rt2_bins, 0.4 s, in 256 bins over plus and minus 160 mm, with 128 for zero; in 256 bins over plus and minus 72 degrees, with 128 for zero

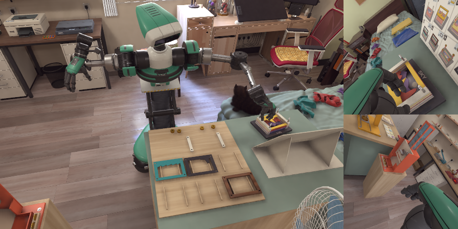R 327 -449 309, 0 0 -100, 76 -65 0, 96, tips 15 -12 123, 21 106 124, 4 106 125, -13 107 122, -28 104 102. L 537 542 96, 6 2 -100, 13 -99 -1, 24, tips 15 -27 125, 24 -66 125, 6 -66 125, -10 -40 66, -22 -40 59. Base. Camera 1336 -154 925, -74 13 -66, 18 98 0

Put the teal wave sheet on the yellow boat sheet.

0 128 128 128 128 128 128 0 128 128 128 128 128 128 128 128 128 128 128 128 128 128 128 143 70 156 127 132 108 192 128 128 128 128 128 128 129 128 128 128 128 128 128 128 128 128 128 128
